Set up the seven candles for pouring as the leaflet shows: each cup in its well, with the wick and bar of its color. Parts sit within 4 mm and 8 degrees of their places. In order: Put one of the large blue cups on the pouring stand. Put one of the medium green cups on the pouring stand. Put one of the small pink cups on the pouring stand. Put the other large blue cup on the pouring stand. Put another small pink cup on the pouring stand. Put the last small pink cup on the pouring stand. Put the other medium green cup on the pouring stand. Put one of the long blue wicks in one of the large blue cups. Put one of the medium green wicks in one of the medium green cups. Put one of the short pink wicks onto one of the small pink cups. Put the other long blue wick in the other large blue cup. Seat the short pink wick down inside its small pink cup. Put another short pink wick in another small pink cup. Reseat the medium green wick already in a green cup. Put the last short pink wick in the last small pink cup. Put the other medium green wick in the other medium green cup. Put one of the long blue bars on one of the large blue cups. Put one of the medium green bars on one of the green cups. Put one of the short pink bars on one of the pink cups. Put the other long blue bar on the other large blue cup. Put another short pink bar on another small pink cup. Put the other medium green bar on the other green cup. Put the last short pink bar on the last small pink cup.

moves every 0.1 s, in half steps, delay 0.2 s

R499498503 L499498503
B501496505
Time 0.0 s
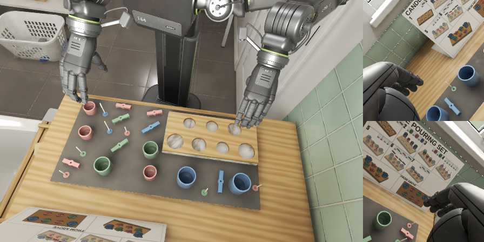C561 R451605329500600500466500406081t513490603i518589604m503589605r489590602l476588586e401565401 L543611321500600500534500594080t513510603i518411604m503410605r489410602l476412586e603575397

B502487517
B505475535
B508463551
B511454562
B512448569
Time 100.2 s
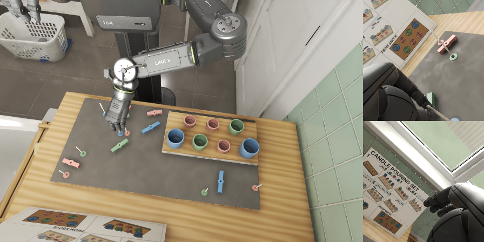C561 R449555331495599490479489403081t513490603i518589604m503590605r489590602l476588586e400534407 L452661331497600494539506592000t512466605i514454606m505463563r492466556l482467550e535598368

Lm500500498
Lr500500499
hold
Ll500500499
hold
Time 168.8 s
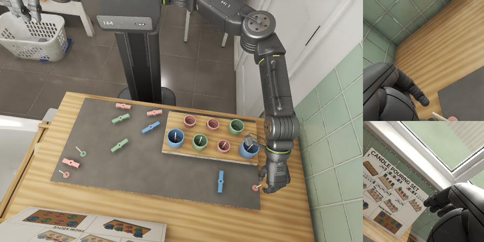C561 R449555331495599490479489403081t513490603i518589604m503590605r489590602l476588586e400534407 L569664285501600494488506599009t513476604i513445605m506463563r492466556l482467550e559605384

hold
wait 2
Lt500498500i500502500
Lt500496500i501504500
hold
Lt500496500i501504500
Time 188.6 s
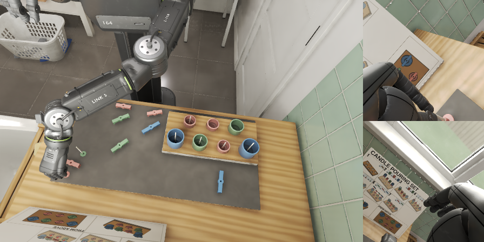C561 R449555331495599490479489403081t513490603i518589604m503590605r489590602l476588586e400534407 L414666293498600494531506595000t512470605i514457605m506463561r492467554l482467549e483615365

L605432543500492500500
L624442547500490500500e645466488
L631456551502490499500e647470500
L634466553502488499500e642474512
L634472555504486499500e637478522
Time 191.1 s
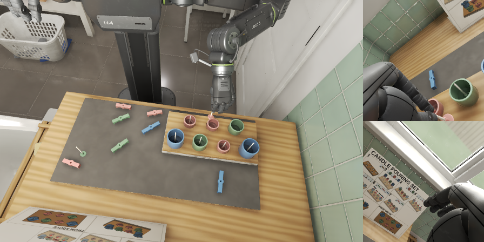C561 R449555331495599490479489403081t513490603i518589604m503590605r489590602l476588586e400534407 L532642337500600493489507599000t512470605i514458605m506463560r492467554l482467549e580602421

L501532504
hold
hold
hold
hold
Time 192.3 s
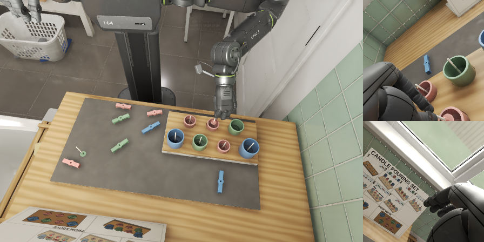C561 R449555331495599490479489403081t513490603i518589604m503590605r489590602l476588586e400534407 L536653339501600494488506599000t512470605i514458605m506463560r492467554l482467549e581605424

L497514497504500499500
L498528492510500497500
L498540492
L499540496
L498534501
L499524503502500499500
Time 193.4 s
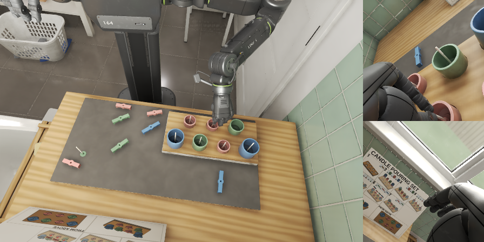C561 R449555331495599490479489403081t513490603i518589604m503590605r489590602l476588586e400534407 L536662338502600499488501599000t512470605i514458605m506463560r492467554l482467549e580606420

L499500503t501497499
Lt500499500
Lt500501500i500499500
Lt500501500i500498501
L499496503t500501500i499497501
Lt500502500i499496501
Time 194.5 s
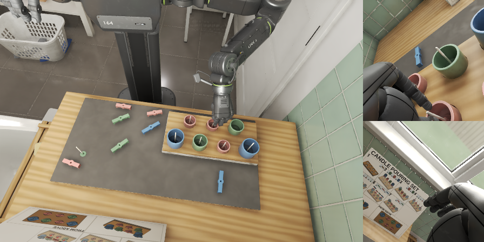C561 R449555331495599490479489403081t513490603i518589604m503590605r489590602l476588586e400534407 L536661338502600499488501599008t513477605i513450607m506463561r492467554l482467549e580606420

L419436483498504501500i500499500e478470436
L386448477498506501500
L370462471498508501500
L361480470498508501500
L358488469498510501500e430476382
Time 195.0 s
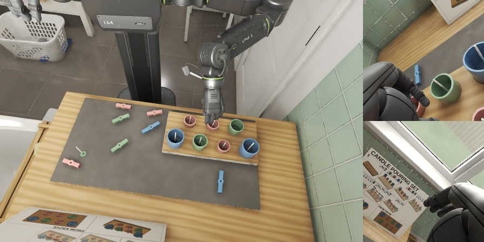C561 R449555331495599490479489403081t513490603i518589604m503590605r489590602l476588586e400534407 L523651335502600498490502599009t513476605i513446605m506463563r492467555l482467550e577602412

L357494471498510501500e420476385
L357498471498510501500e409464390
L357498471496510501500e399456397
L356498469496512501500e391452406
L356498469496512501500e388462416
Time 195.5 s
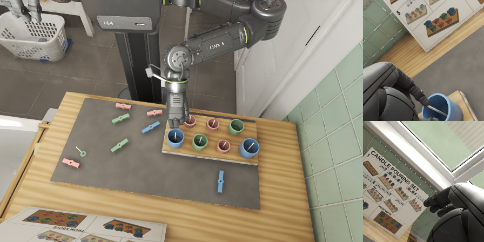C561 R449555331495599490479489403081t513490603i518589604m503590605r489590602l476588586e400534407 L496649328501600497496503600009t513476605i513446605m506463563r492467555l482467550e564597389

L357498471496512501500e384478423
L359498471496512501500e382490432
L358498469496512501500
L358500469497512503500
L356500469497512503500
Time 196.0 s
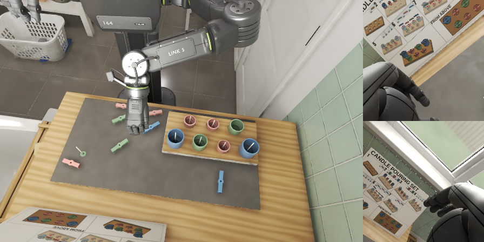C561 R449555331495599490479489403081t513490603i518589604m503590605r489590602l476588586e400534407 L468649322501600496504504600009t513476605i513446605m506463563r492467555l482467550e541590372

L356502469497510503500e375516463
L359504471496510501500e370516471
L361512470496508501500e368522480
L370522471496508501500e372532487
L399538479
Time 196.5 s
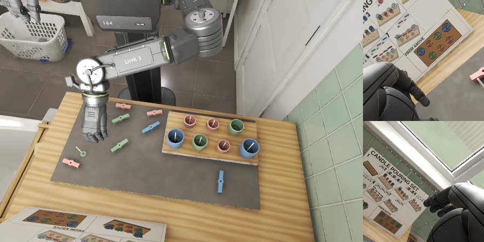C561 R449555331495599490479489403081t513490603i518589604m503590605r489590602l476588586e400534407 L440650315500600495511505599009t513476605i513446605m506463563r492467555l482467550e517591363

L435548487
L469540493e468544497
L491524497e487528498
Le497516499
hold
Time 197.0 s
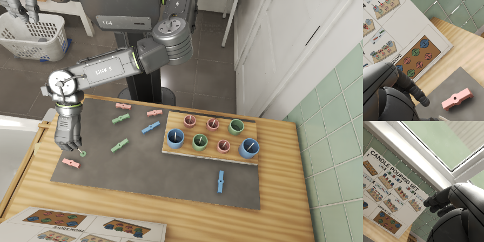C561 R448555331495599490479489403081t513490603i518589604m503590605r489590602l476588586e400534407 L423657311500600494514506599009t513476605i513446605m506463563r492467555l482467550e498598362

L501500502
hold
hold
hold
L503500503
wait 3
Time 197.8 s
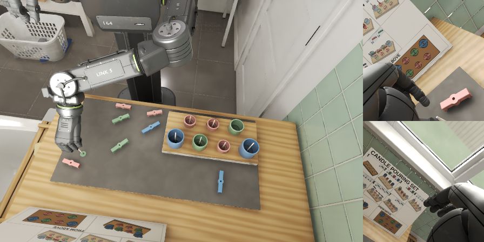C561 R449555331495599490479489403081t513490603i518589604m503590605r489590602l476588586e400534407 L423658311499600493514507599009t513476605i513446605m506463563r492467555l482467550e498600361

hold
L503512503
L503526503
L503534503
L501532502
L501520502
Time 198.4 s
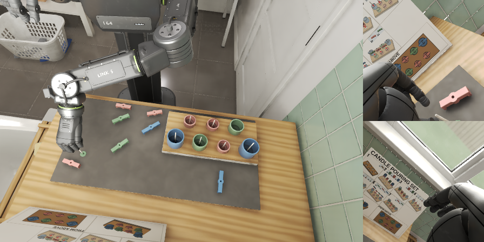C561 R449555331495599490479489403081t513490603i518589604m503590605r489590602l476588586e400534407 L424659311499600493514507599009t513476605i513446605m506463563r492467555l482467550e498601361

hold
hold
hold
L501500502
hold
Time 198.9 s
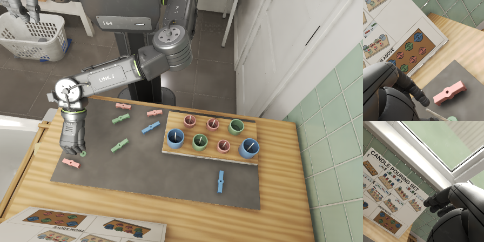C561 R449555331495599490479489403081t513490603i518589604m503590605r489590602l476588586e400534407 L424664311499600493514507599009t513476605i513446605m506463563r492467555l482467550e498603361

Lt500494500i500505500
L499498503
Lt500494500i501505500e502514499
Lt500495500i501505500
Lt500495500i501505500
Lt500495500i501505500
Li500504500
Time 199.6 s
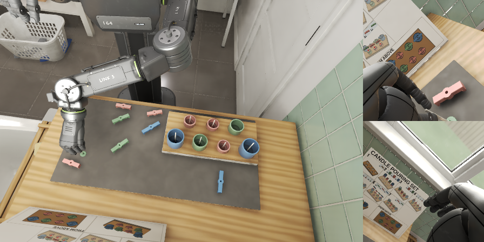C561 R449555331495599490479489403081t513490603i518589604m503590605r489590602l476588586e400534407 L423664311499600493514507599000t513470605i514451606m506463563r492467555l482467550e498605361

Lt500498499i500502499m500500499
Lr500499499l501500499
Lm500500498
hold
hold
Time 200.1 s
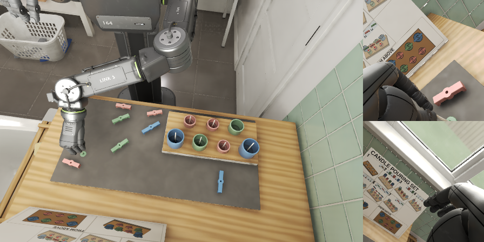C561 R449555331495599490479489403081t513490603i518589604m503590605r489590602l476588586e400534407 L423664311499600493514507599000t513467605i514454606m506463562r492466555l482467550e498605361

L503472503
L512442505
L536414510e544450501
L567404515500498500500e570440503
L598412520500496500500e597436510
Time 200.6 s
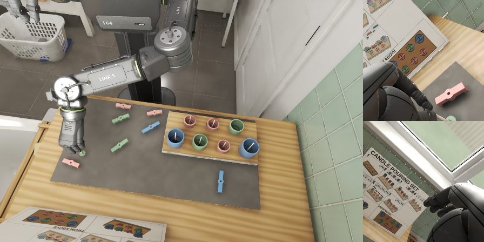C561 R449555331495599490479489403081t513490603i518589604m503590605r489590602l476588586e400534407 L424661312499600493514507599000t513467605i514454605m506463561r492466554l482467549e499604361

L621428525502492499500e613430519
L636448527502490499500e618426530
L646462530502490499500e622428542
L647472530502488499500e624446549
L650476531502488499500e624468554
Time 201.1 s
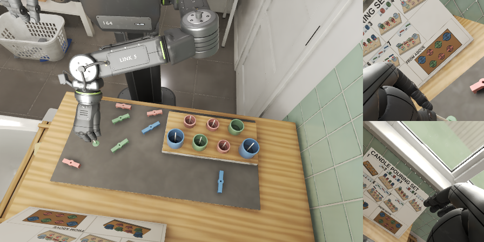C561 R449555331495599490479489403081t513490603i518589604m503590605r489590602l476588586e400534407 L442645315499600493511507599000t513467605i514454605m506463561r492466554l482467549e517591363

L648480531502486499500e623482560
L648480531502486499500e621492567
L648482531502486499500e616498575
L648482531502486499500e612506583
L648482531502486499500e608512590
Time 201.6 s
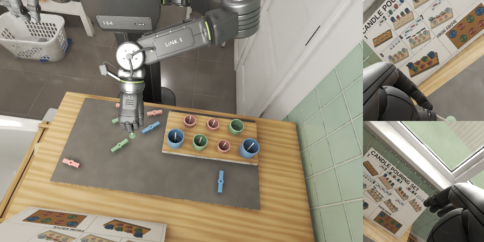C561 R449555331495599490479489403081t513490603i518589604m503590605r489590602l476588586e400534407 L471640320499600492503508600000t513467605i514454605m506463561r492466554l482467549e542583374

L647482530502486499500e599514595
L647482530501486497500
L647482530501486497500
L647482530501486497500
L646482532502488499500
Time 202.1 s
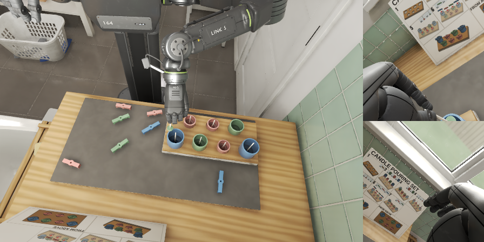C561 R449555331495599490479489403081t513490603i518589604m503590605r489590602l476588586e400534407 L500636325500600493494507600000t513467605i514454605m506463561r492466554l482467549e563585392

L646482530502488499500
L647484530502488499500
L646492530501488497500
L644504531499490498500
L632532528499492498500
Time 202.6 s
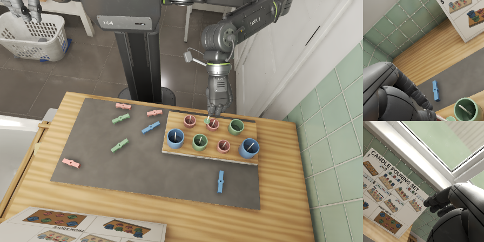C561 R449555331495599490479489403081t513490603i518589604m503590605r489590602l476588586e400534407 L529633331500600493485506599000t513467604i514454605m506463561r492466554l482467549e577594413

L617560524499494498500
L581578519
L545580511
L517558507500498500500
hold
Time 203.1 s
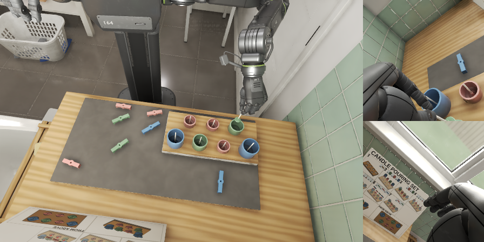C561 R449555331495599490479489403081t513490603i518589604m503590605r489590602l476588586e400534407 L555640336501600493480507598000t513467604i514454605m506463561r492466554l482467549e581604430

hold
hold
hold
hold
L498498501
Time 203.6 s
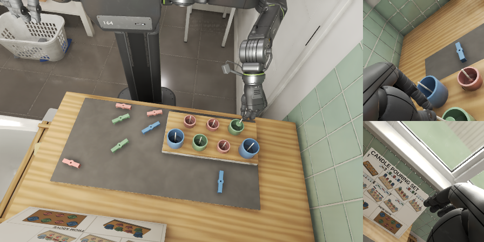C561 R449555331495599490479489403081t513490603i518589604m503590605r489590602l476588586e400534407 L557648336501600494480506598000t513467604i514454605m506463561r492466554l482467549e582605432

L498500501
L496512499502500499500
L493526498
L493538498504500501500
L494544500
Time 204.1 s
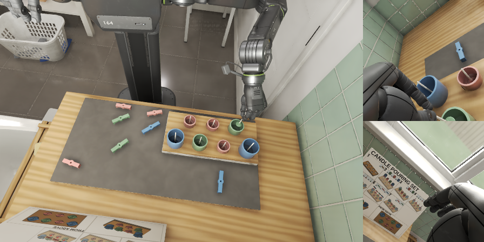C561 R449555331495599490479489403081t513490603i518589604m503590605r489590602l476588586e400534407 L557649336501600494480506598000t513467604i514454605m506463561r492466554l482467549e582605432

L494542502
L496536501
L497528503
L499518503
L497510503
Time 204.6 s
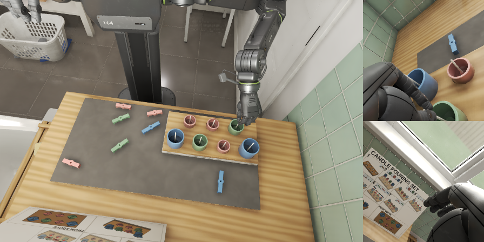C561 R449555331495599490479489403081t513490603i518589604m503590605r489590602l476588586e400534407 L556657335500600496480504598000t513467604i514454605m506463561r492466554l482467549e581606430

hold
hold
hold
hold
Lt501499500
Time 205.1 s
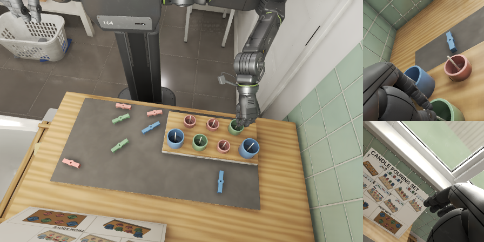C561 R449555331495599490479489403081t513490603i518589604m503590605r489590602l476588586e400534407 L556659336500600496480504598000t513467604i514454605m506463561r492466554l482467549e581606429

hold
hold
L496498501t500498499
hold
hold
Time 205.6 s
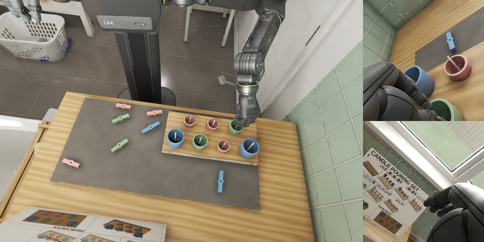C561 R449555331495599490479489403081t513490603i518589604m503590605r489590602l476588586e400534407 L556659336500600496480504598000t513467605i514455605m506463561r492466554l482467549e581606429

hold
hold
Lt499503500i499498500
Lt499507501i499493501m500500501r500500501l500500501
Lt500510501i499490501m500500502
L499496503i499492500
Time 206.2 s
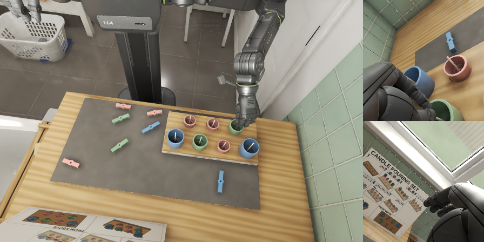C561 R449555331495599490479489403081t513490603i518589604m503590605r489590602l476588586e400534407 L556659336500600496480504598000t513466604i514455605m506463561r492466554l482467549e581606429

Lt500505500
L499494503
L499490503
L497470503
L497446503
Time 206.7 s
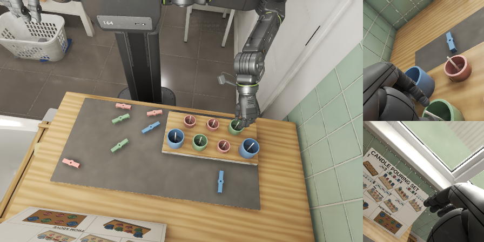C561 R449555331495599490479489403081t513490603i518589604m503590605r489590602l476588586e400534407 L556658336500600496480504598008t513476604i513446605m506463562r492466555l482467550e581606429

L497426503
L498422501
L498440501
hold
hold
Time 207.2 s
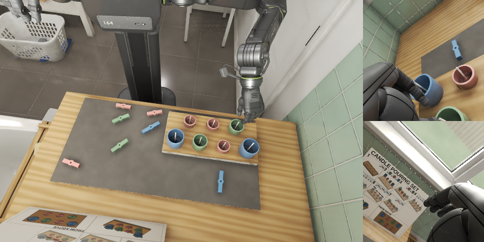C561 R449555331495599490479489403081t513490603i518589604m503590605r489590602l476588586e400534407 L556649336500600496480504598009t513476604i513446605m506463563r492466555l482467550e581605430

hold
hold
hold
Lt500504501i500495501m499501503
Lt500514502i500483502m499498517
Lt500526501i504473501m498481535
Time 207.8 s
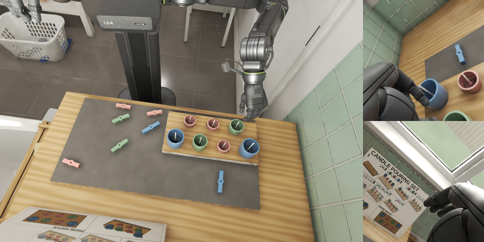C561 R449555331495599490479489403081t513490603i518589604m503590605r489590602l476588586e400534407 L556645336500600496480504598009t513476604i513445605m506463563r492466555l482467550e581604430

Lt500529498i505474498m498454537
Lt500522497i505482497m501454525
Li504492498m502468507
Lm502485500
Li502498499
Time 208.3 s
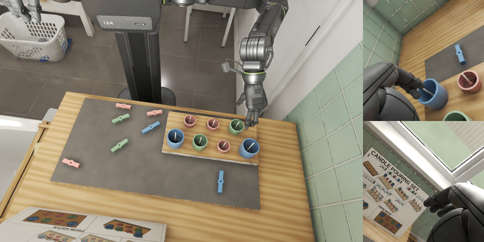C561 R449555331495599490479489403081t513490603i518589604m503590605r489590602l476588586e400534407 L556645336500600496480504598078t513508604i518414605m504420606r492466555l482467550e581604430

hold
hold
hold
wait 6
L472502504500498500500t500491502i500502500m500504500
L445510506500494500500t500485502i500508500m500510500
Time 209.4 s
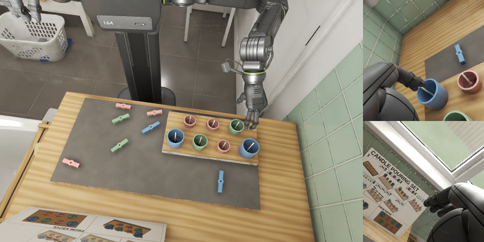C561 R449555331495599490479489403081t513490603i518589604m503590605r489590602l476588586e400534407 L556645336500600496480504598080t512511603i520414605m505411606r492466555l482467550e581604430

L410518507502490499500t500484501i500509500m500511500e491478452
Re499500498 L383522509502484499500t500489500m500511500e486468429
L369526509502480499500t500491500i500507499m500512500e478464408
L361528510502476499500t500489500i500509500m500512500e466458389
L361528510503474501500t500488500i500510500m500512500e451458375
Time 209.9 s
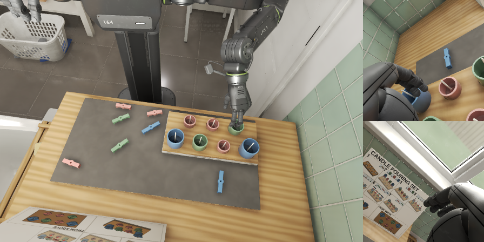C561 R449555331495599490479489403081t513490603i518589604m503590605r489590602l476588586e400534407 L542648336501600497474503596056t513493605i520425606m505424606r492466555l482467550e581602424

L359528510503474501500t500489500i500511500m500512500e433446364
L359528510503472501500t500497500i500511500m500506500e409432356
L359528510503474501500t500496500i500506500m500506500e386422357
L361530512503474501500t500498499i500502499m500502499e362414365
L363534511503476501500t501490497i500504498m500506498r500500499l500500499e341418378
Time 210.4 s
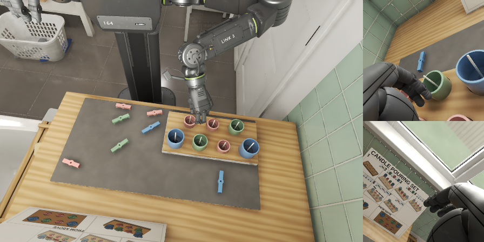C561 R449555331495599490479489403081t513490603i518589604m503590605r489590602l476588586e400535406 L515654338501600498457502590027t513480605i520441606m505440606r492466555l482467550e570593400

L368542512501478502500t500499500i500502500m500501500r500500501l500500501e326428393
L375548510501482502500e322446411
L404558509501488502500l500500501e348468434
L437560507500492500500e386488456
L470544505e432502475
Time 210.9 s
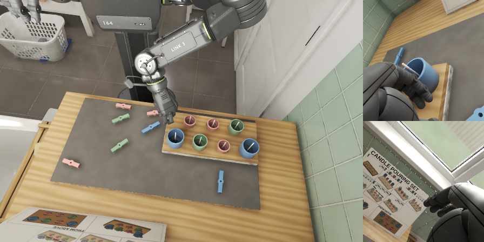C561 R449555331495599490479489403081t513490603i518589604m503590605r489590602l476588586e400534407 L489662340500600500444500583021t512477604i520444605m505444605r492466556l482467550e540577376

L489524504e469504489
Le491502497
hold
hold
hold
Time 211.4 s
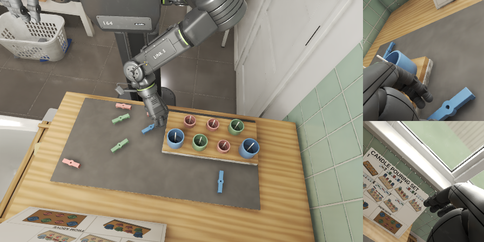C561 R449555331495599490479489403081t513490603i518589604m503590605r489590602l476588586e400534407 L483669340500600500442500581021t512478605i520444606m505443605r492466556l482467551e525576370

hold
L501500502
L503500501
hold
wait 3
L499510503
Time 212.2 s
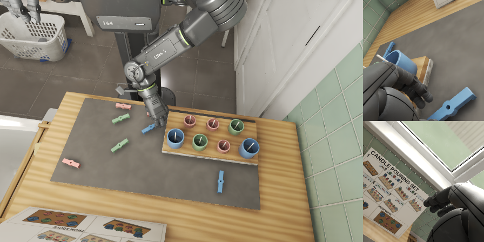C561 R449555331495599490479489403081t513490603i518589604m503590605r489590602l476588586e400534407 L483669340500600500442500581021t512478605i520444606m505443605r492466556l482467551e525576370

L497522503
L497528503503502501500
L498526501
L498518501
L499510503500500500500
hold
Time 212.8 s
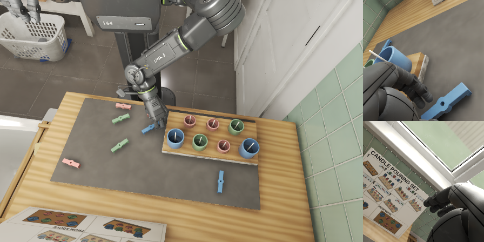C561 R449555331495599490479489403081t513490603i518589604m503590605r489590602l476588586e400534407 L483673340500600501442499582021t512478605i520444606m505443605r492466556l482467551e525579369

hold
hold
Lt500496500i500504500m500503500
Lt500494500i500506500m500505500
Lt500494500i500506500m500505500
Lt500494500i500506500m500505500
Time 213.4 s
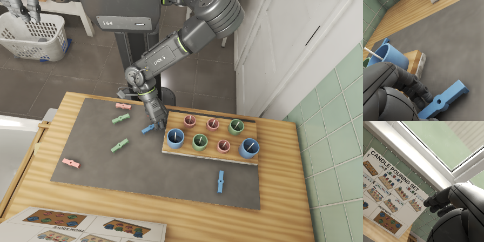C561 R449555331495599490479489403081t513490603i518589604m503590605r489590602l476588586e400534407 L483675340500600501442499582018t512476605i520446606m505445605r492466556l482467551e524580368

Lt500494500i500506500m500505500
Lt500499499i500501499
Lt501493497i499504498m500502498r500500499l500500499
Lt501489497i499505498m500503498r500500497l500500498
Lt501489497l501500498
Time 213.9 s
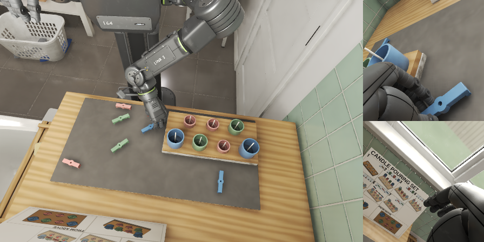C561 R449555331495599490479489403081t513490603i518589604m503590605r489590602l476588586e400534407 L483674340500600501442499582010t512473605i520450606m505450606r492466556l482467550e524580368

Ll501500498
L500494500t501491497r500500498l501500498
L503470497498502501500r500500498l500500498
L512442492498508501500e525456526
L531412478500522500500m499504498r499500498l500500498
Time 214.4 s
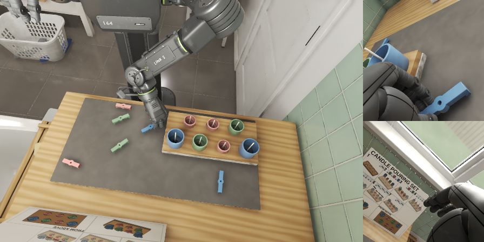C561 R449555331495599490479489403081t513490603i518589604m503590605r489590602l476588586e400534407 L483674340500600501442499582009t512471605i520450606m506449606r492466552l483467547e524580368

L551396463500542500500e597444568
L568392450500562500500e642478586
L578398440500578500500r500499498l500499499e668520596
L586408433498588501500e665556599
L592424432497588499500e639574591
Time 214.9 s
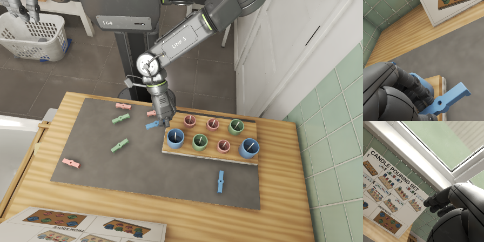C561 R449555331495599490479489403081t513490603i518589604m503590605r489590602l476588586e400534407 L491657334500600501463499593009t512472605i520450606m505450605r491466550l482467545e538571378

L576464443496568499500e599578563
L555506460496544499500e561574533
L529524478497522499500
hold
hold
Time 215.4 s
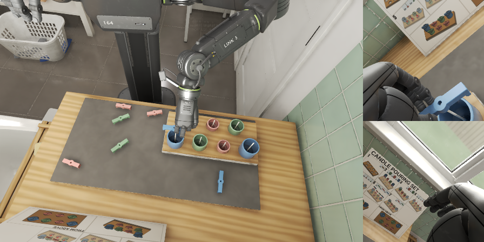C561 R449555331495599490479489403081t513490603i518589604m503590605r489590602l476588586e400534407 L506648322500600501510500600009t512472605i520450606m505450605r492465549l482466544e563583393

hold
hold
hold
hold
hold
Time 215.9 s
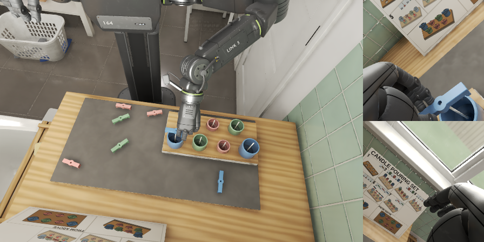C561 R449555331495599490479489403081t513490603i518589604m503590605r489590602l476588586e400534407 L507650322500600500512500599009t512472605i520450606m505450605r492465549l482466544e564586393

L496498501
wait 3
L497504503500498500500
L497512503500496500500
L497520505500494500500
L499526504500492500500
L499528504
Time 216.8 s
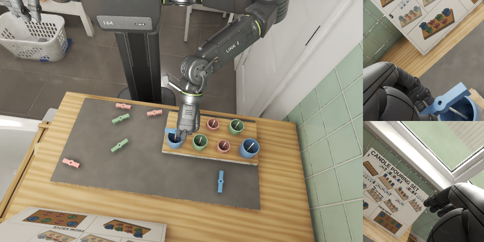C561 R449555331495599490479489403081t513490603i518589604m503590605r489590602l476588586e400534407 L506651321500600500511500599009t512472605i520450606m505450605r492465549l482466544e564586393

L499530503
L497526503
L497520503i499506498r500499499l500499499
hold
hold
